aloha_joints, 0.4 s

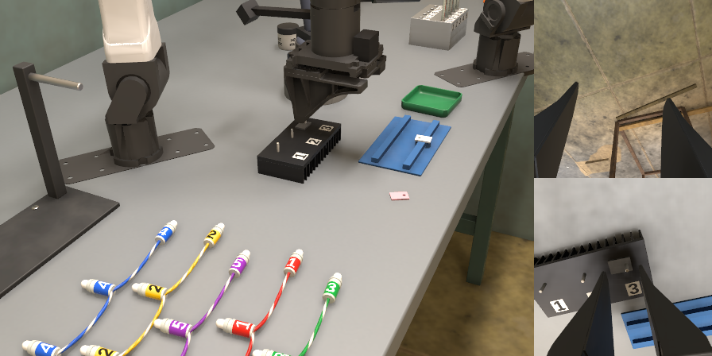R joints 63 -1 122 58 88 28, 138 -90 49, -2 3 -100, -58 82 4, 28. L joints 0 22 76 79 88 3, 400 295 127, 5 -3 -100, -6 100 -3, 75. Camera 779 -413 387, -79 33 -52, 41 91 -4
[-0.009, 0.387, 1.332, 1.370, 1.539, 0.052, 1.00, 1.100, -0.015, 2.132, 1.005, 1.538, 0.485, 0.37]

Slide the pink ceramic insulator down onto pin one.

[-0.009, 0.387, 1.332, 1.370, 1.539, 0.052, 1.00, 1.040, -0.038, 2.063, 1.071, 1.540, 0.578, 0.38]
